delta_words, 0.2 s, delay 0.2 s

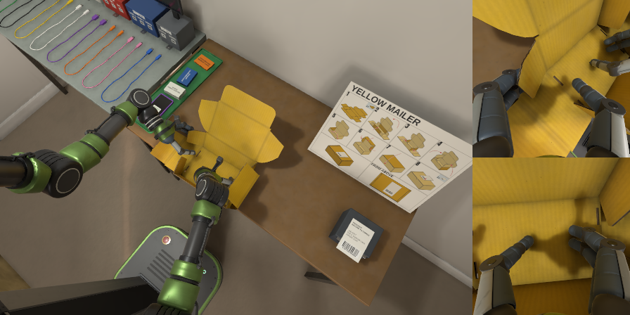R -72 935 302, 30 89 34, 83 -7 -55, 55, tips 0 -37 145, 12 35 146, -12 35 146. L -183 904 429, 69 73 -5, 10 -16 -98, 66, tips 0 42 145, 12 -42 147, -12 -41 147. Base. Camera 1757, -1 93 38, 100 2 0

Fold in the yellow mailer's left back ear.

R left 1 down 11 near 1 tipnear 1 open 16t500486502i500500500m500505501 L right 20 up 15 near 50 tipnear 19 ccw 24 tipright 6 close 1t500500500i500500500m500500500 B500500500
